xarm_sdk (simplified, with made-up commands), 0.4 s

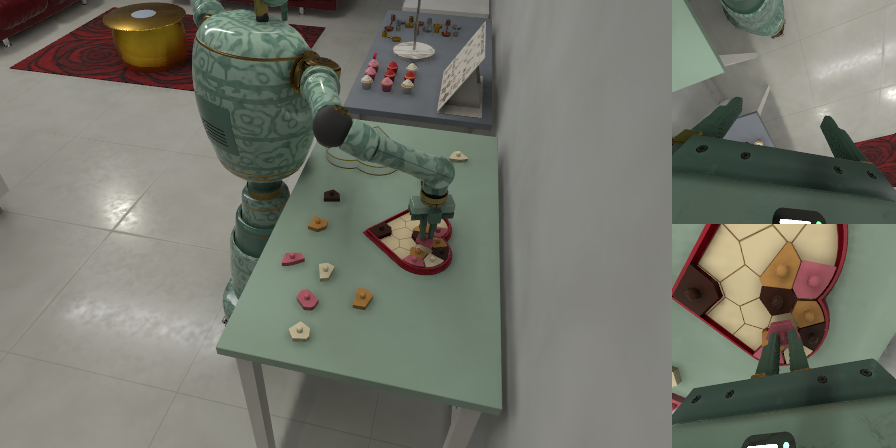R 55 -659 934, 0 0 -100, 77 -64 0, 13. L 334 299 1220, 0 0 -100, 0 100 0, 110. Base. Camera -805 -1167 1842, 53 52 -67, 71 -70 1
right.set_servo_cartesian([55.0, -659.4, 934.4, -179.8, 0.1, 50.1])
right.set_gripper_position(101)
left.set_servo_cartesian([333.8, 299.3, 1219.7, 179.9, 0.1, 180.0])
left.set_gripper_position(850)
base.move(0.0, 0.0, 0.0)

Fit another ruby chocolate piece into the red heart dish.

right.set_servo_cartesian([55.6, -658.7, 930.7, -179.8, 0.0, 49.8])
right.set_gripper_position(4)
left.set_servo_cartesian([334.1, 299.6, 1219.6, 179.9, 0.1, 180.0])
base.move(0.2, 0.1, 0.0)
